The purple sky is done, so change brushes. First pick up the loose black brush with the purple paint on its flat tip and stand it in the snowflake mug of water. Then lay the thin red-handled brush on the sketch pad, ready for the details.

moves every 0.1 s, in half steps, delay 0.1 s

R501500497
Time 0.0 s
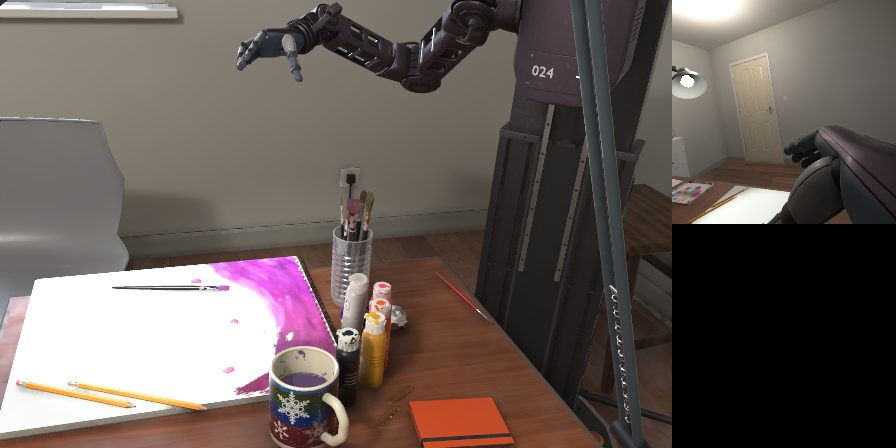C526 R475561537503552415409466476081t513490603i518589604m503590605r489590602l476588586e550574606

Rm500499500
Ri498500500m500484499r500491501l500498501
Ri496500500m500463488r500464495l502480506
Ri496500500m501453468r502447473l505455497
Ri497500500m502465463r502457456l506449473
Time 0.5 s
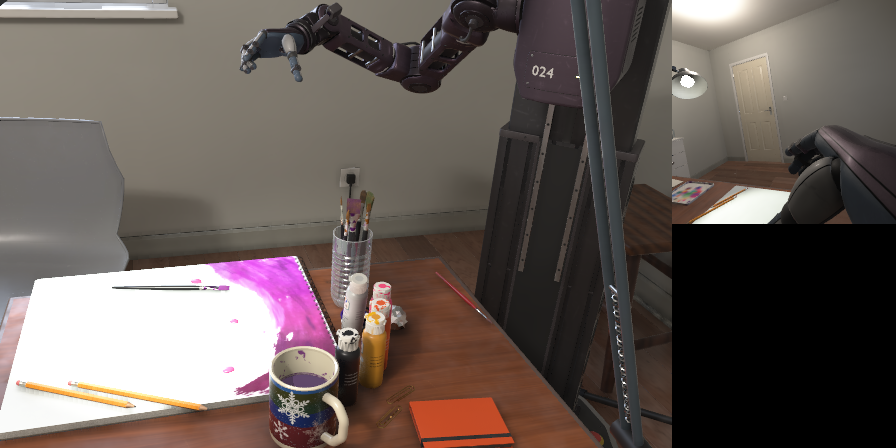C526 R475561537503552415409466476073t513490603i515589604m503561599r489565601l478575591e550574606

Rm501485473l503468461
Rm501496489l502490471
Rm500499495l500500486
Rm500500496r500501496
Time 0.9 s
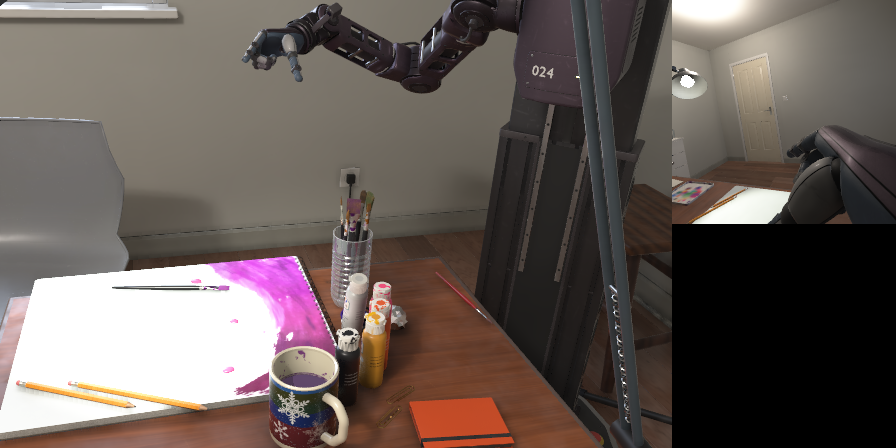C526 R475561537503552415409466476061t513489603i513589604m505537566r491533559l482532554e550574606

R501504497m500500497l500501497
R501516497e498518501
R501534497r500500499e498536501
R501552497e500552500
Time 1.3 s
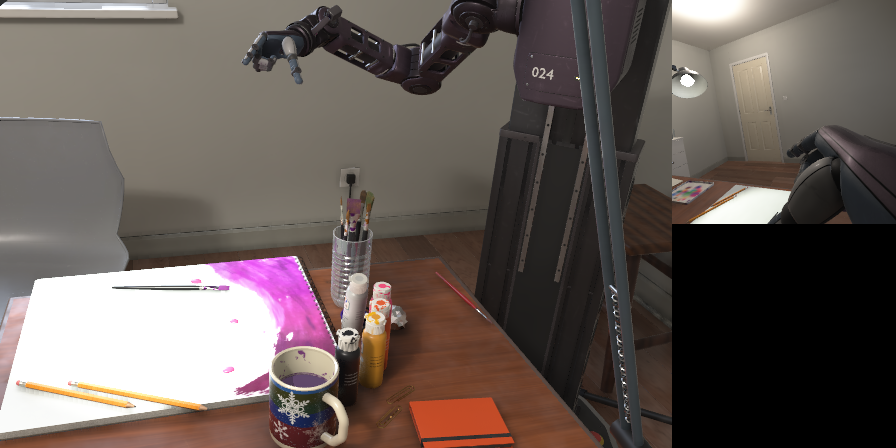C526 R475563537503552415409466476061t513489603i513589604m505537563r491534556l482533550e550574606

R501560497e503556496
R501560497e503556496
R501554497e501552497
R501546497e497548499
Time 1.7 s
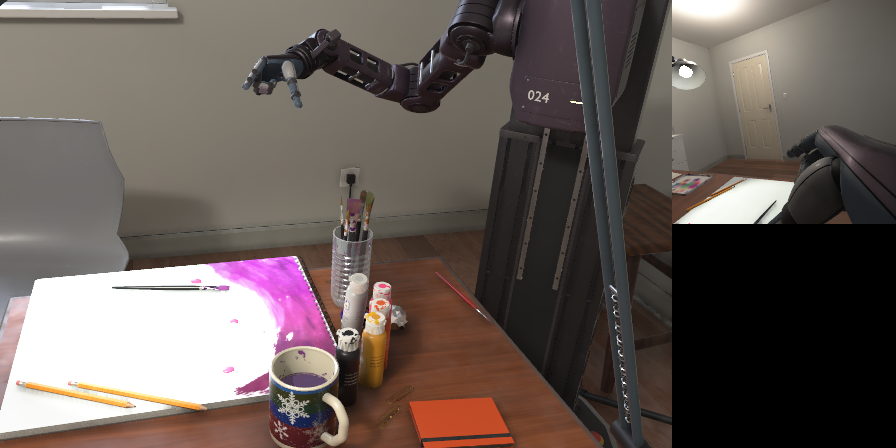C526 R475574537503552415409466476061t513489603i513589604m505536562r491534556l482533550e551585606

R501540497e497544502
R501528497e493536504
hold
hold
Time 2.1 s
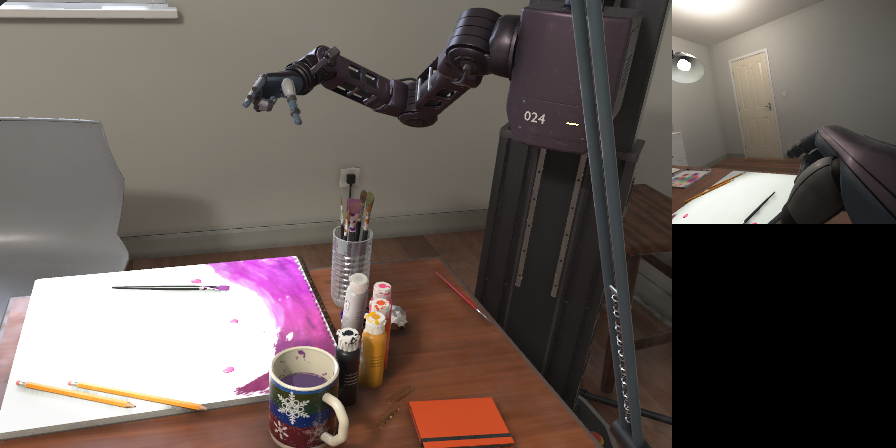C526 R475581537503552414409466476061t513489603i513589604m505536562r491534556l482533550e550593606

hold
hold
hold
R486518476508496507500t500504501i500496501
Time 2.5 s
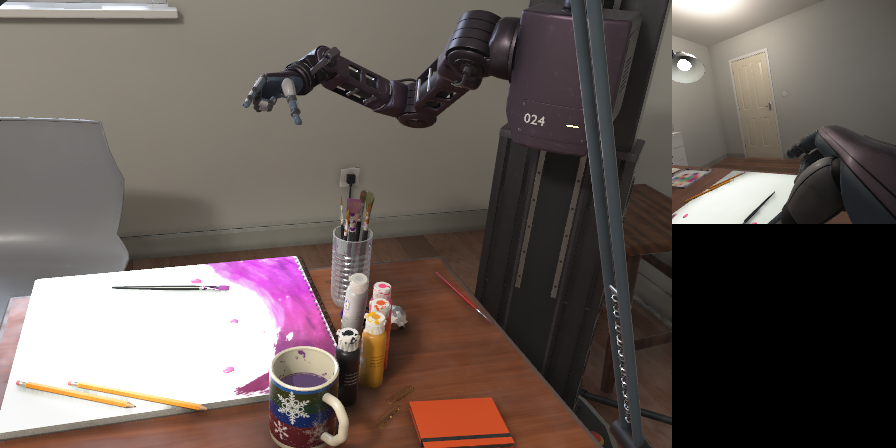C526 R475581537503552415409466476061t513489603i513589604m505536562r491534556l482533550e550594606

R469536453518490513500t500510499i500490498
R453554432526486518500t500511496i500486493
R445562425530484520500t500513490i500486487
R443564422531484522500t500512488i500490489
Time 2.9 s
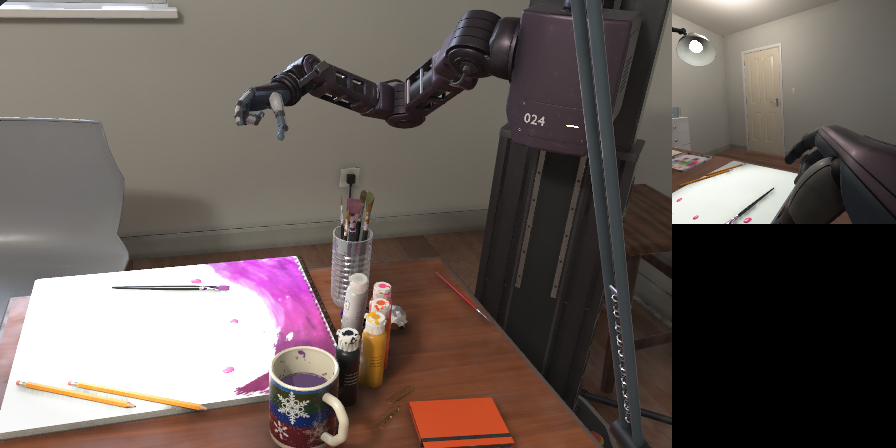C526 R469588529504561421414462466043t513501602i513575600m505536562r491534556l482533550e543593604

R441564418531484522500t500512491i500491494
R441564418532484521500t501511495i501490498
R441564418533484523500t501509498i501495500
R442564420533484523500t501504499i501496500
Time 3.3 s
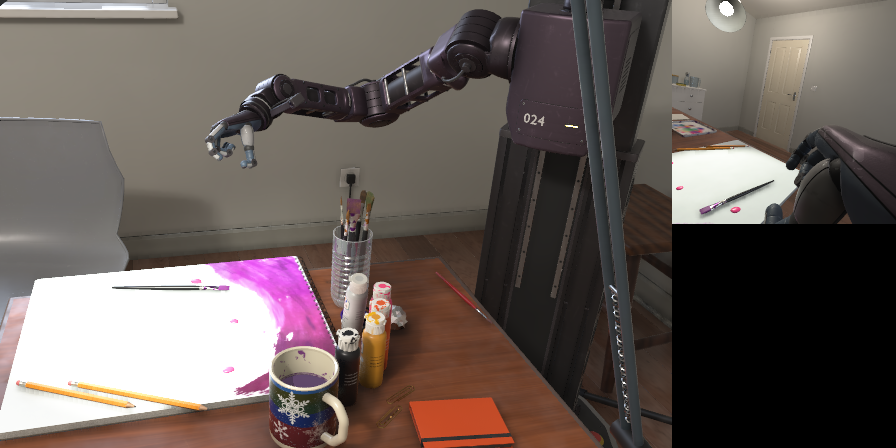C526 R458601514503576435424459449022t514515591i514562592m505536562r491534556l482533550e527591597

R443562422531486522500t500501500i500498500e417466441
R443560422532486521500
R445556425532486521500t500501500
R452550430534484520500i501497499r500500499
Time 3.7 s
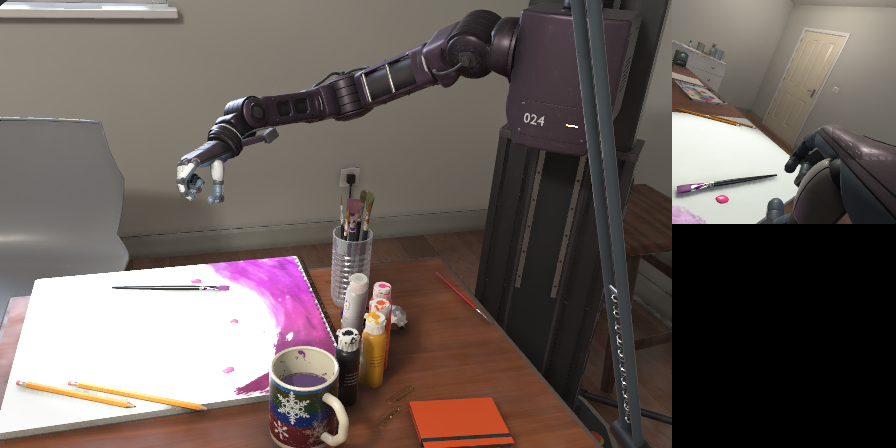C526 R447613500497588452435462434018t514518591i514559592m505536562r491534556l482533550e511585586

R456542433536486519500t500505498i501494498m500500498r500500498l501500498
R460534433537486516500t500501500i500501500m501500500r501500500l501500500
R465528433537488514500m500500501r500500501
R466526430538488511500i499503501m500500501r500500501
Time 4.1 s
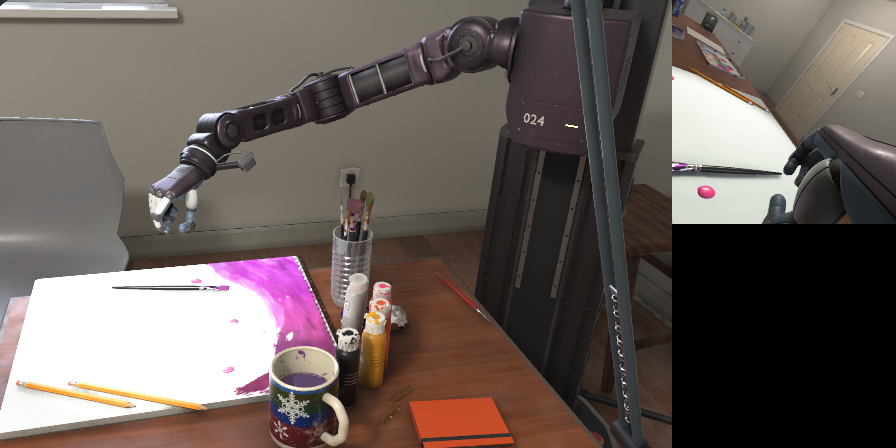C526 R438622489491596472446472420014t514521590i514557591m506536562r492534555l482533549e500582570

R466528427539488508500
R469534432536488507500
R476538445533488507500
R487540464529490507500
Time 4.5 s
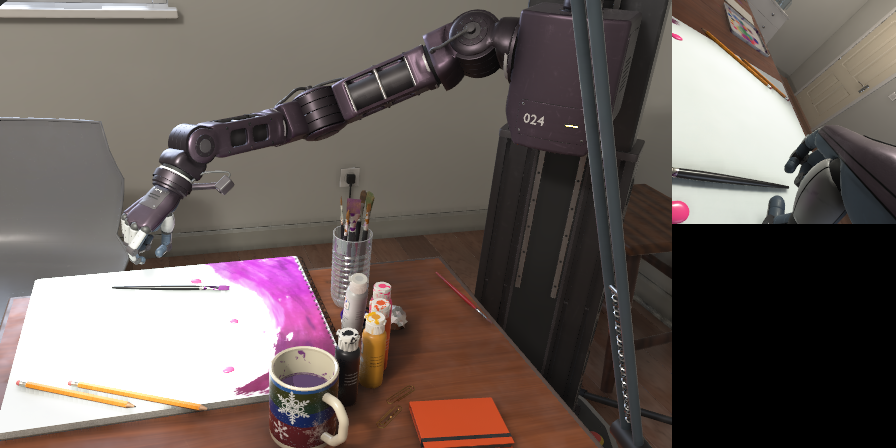C526 R431628477487599495454490412015t514520591i514559591m505536562r492534556l483533550e496583546

R495536478522492506500
R500522491513496502500
R502508499
R503500501
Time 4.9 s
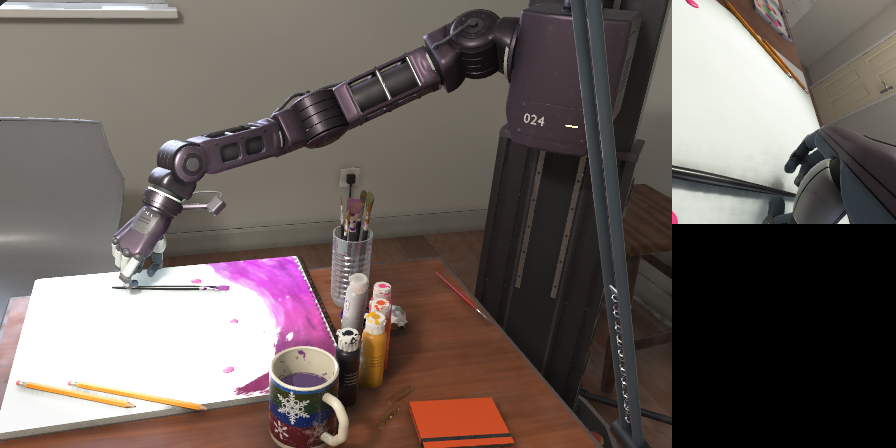C526 R429634473485599507459500409015t514520591i514559591m505536562r492534556l483533550e497582532

hold
hold
R503500501
R499504503
R497508504
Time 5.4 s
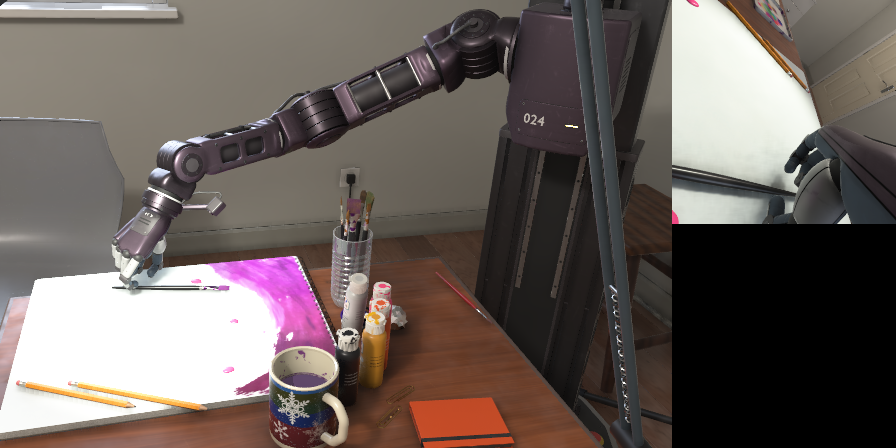C526 R430634473485599507458500409015t514520591i514559591m505536562r492534556l483533550e497581531

R497510502
R498510501
R500510500
R503510501
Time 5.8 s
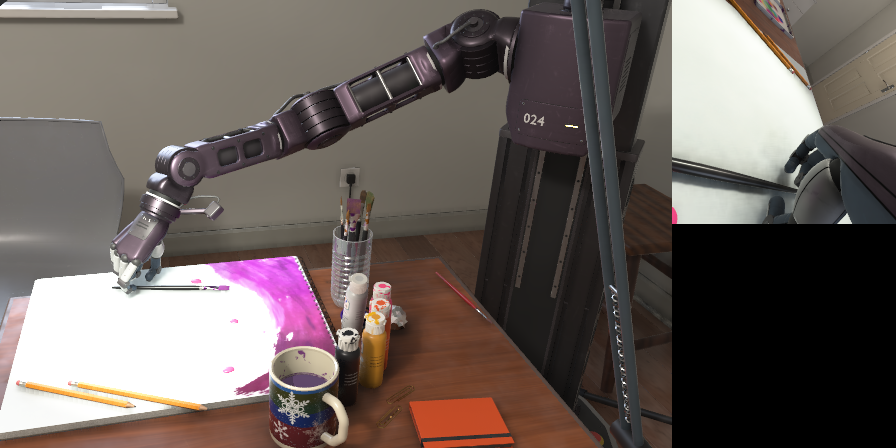C526 R428637473485599507458500409015t514520591i514559591m505536562r492534556l483533550e497581529

R503510501
R503510501
R502510499
R503498501
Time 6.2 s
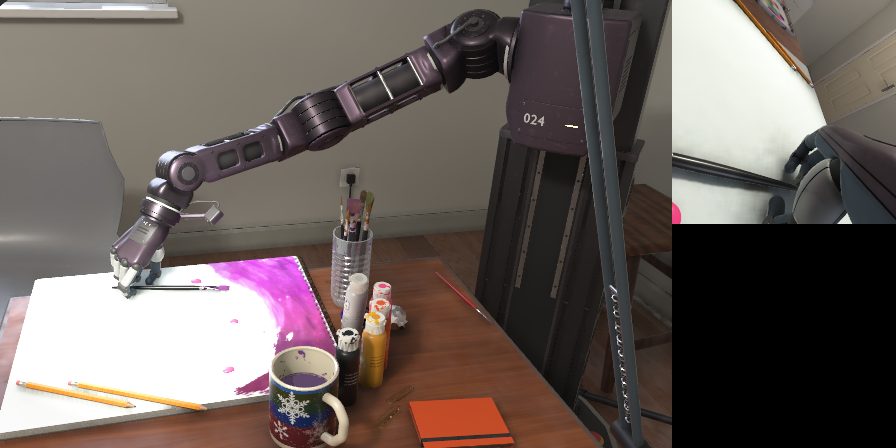C526 R428638473485599507458500409015t514520590i514558591m505536562r492534556l483533550e497581528

Ri500501501
hold
hold
hold
hold
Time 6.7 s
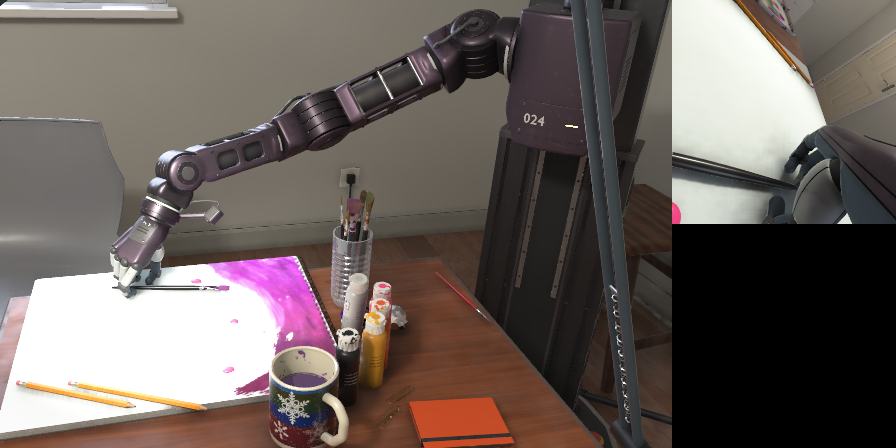C526 R428638474485599507458500409015t514520591i514559591m505536562r492534556l483533550e497581528

Rt500502500i500499501
Rt500505500i500496501
Rt501505500
Ri501495500
Ri501495500
Rt500501500i501495500
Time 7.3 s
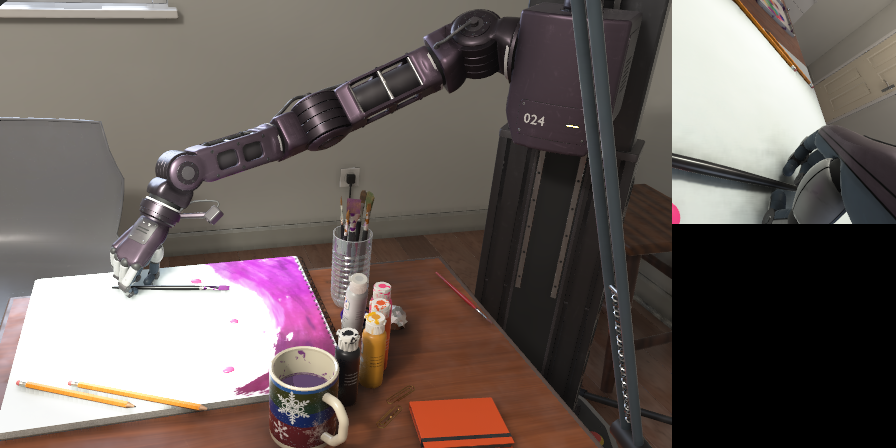C526 R428638473485599507458500409008t515525591i515554592m505536562r492534556l483533550e497581528

Rt499497500i500495500
Ri500495500
Ri500495500
Ri500495500
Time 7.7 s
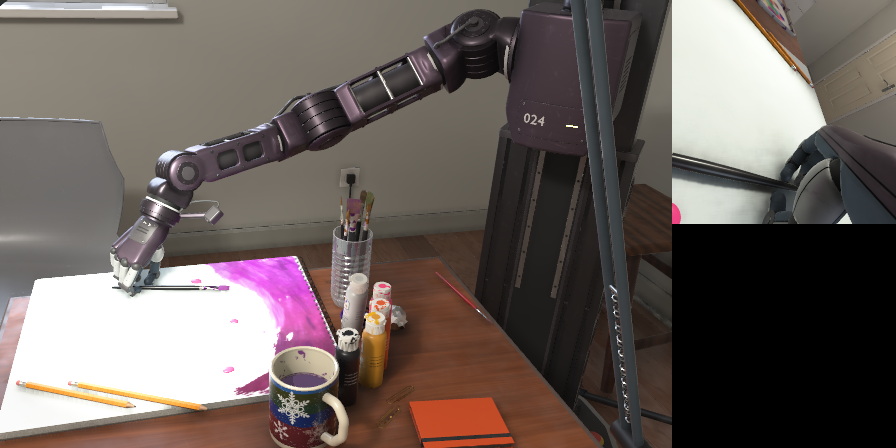C526 R428638473485599507458500409007t514523591i515548591m505536562r492534556l483533550e497581528

Rt500499500i500496500
Rt500501500i500499500
Rt501505498i501497498m500500499r500500499l500500499
Rt501510497i501494496m500500497r500500497l500500498
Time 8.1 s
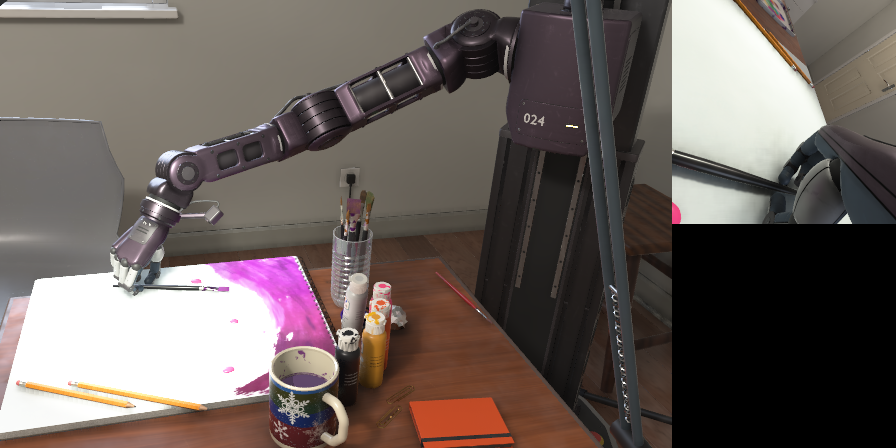C526 R428638473485599507458500409005t514523591i516544591m505536562r492534556l483533550e497581528

Rt502513494i502490493l500500498
Rt501511496m500500497l500500498
Rt501510496i502490494m500500497r500500498l500500498
Rt501509497i502489494r500500498
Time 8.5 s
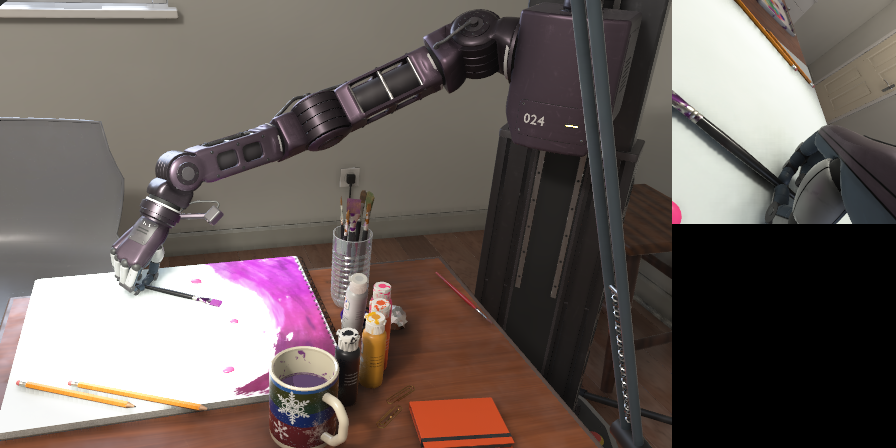C526 R428638474485599507458500409000t515529588i516542590m505536559r492534553l482533547e497581528

Rt501509497m500500497r500500498l501500498
Rt501510496i502488492r500500498
hold
Rm500500498r500500498l500500498
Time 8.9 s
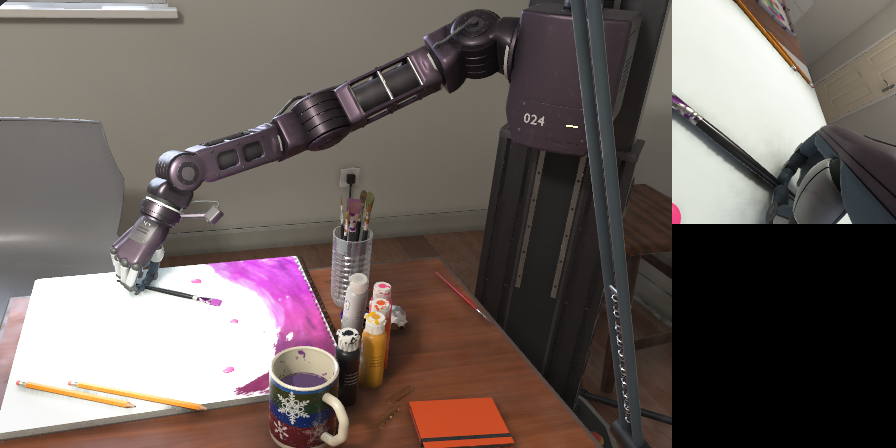C526 R428638473485599507458500409000t514529589i516542591m505536555r492533550l483533545e497581528

hold
hold
R505498502m500501499r500501499l500501499
hold
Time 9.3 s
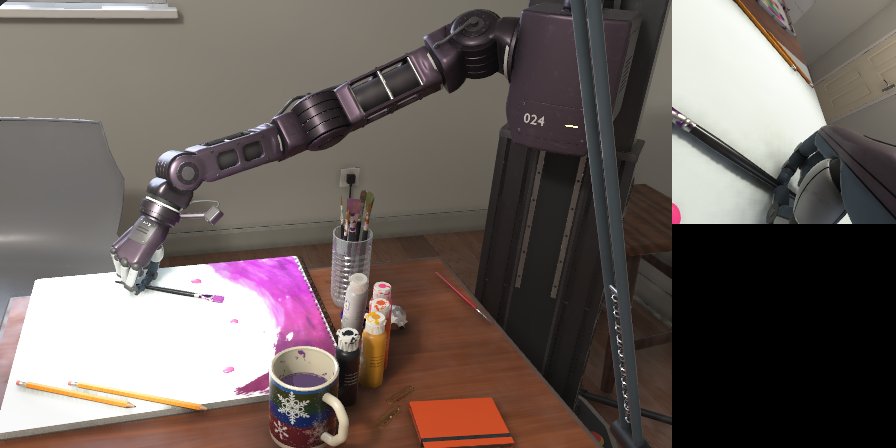C526 R428638473485599507458500409000t514529589i517542591m506536554r492533549l482533544e497581528

hold
hold
R513492495495500491500r499501499l500501500
R526488490491500480500
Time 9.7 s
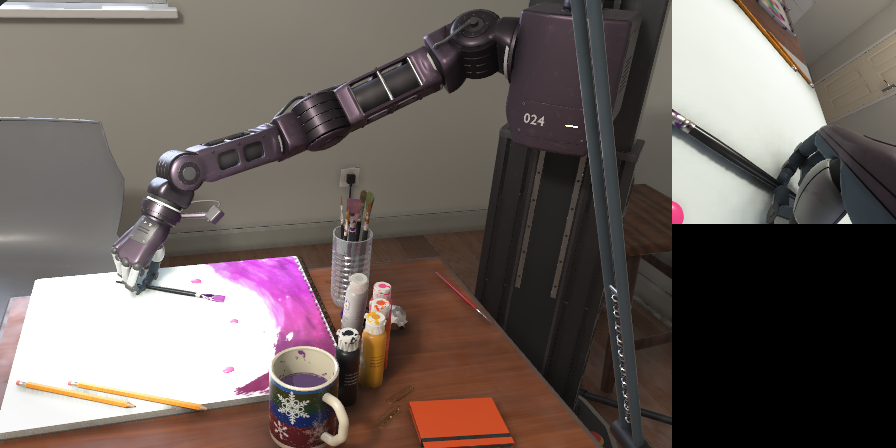C526 R429638474485599507458500409000t514529589i517542591m505537553r492534548l482534543e497582528

R535482485485500469500
R540482485483500466500
R537482484483500466500
R533482486486500471500
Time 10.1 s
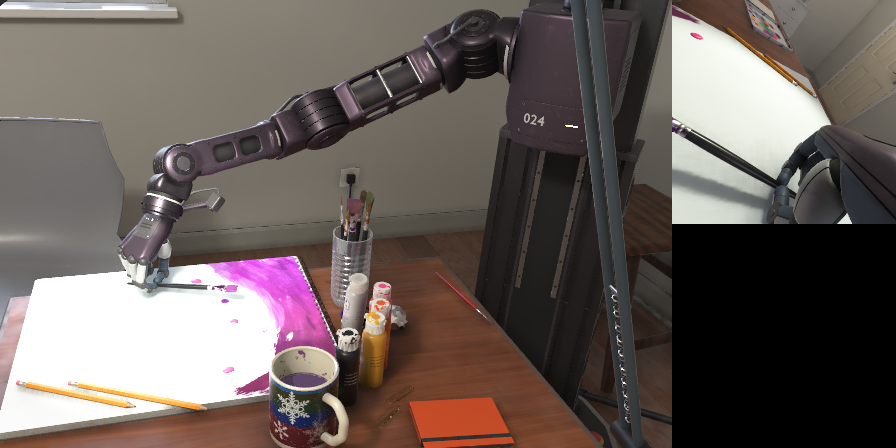C526 R435636471504600498458500409000t514529589i517542591m505537553r491535548l482535543e497581528

R525474488493498479500
R520464491499496489500
R518446483506490499500
R524432469510486506500
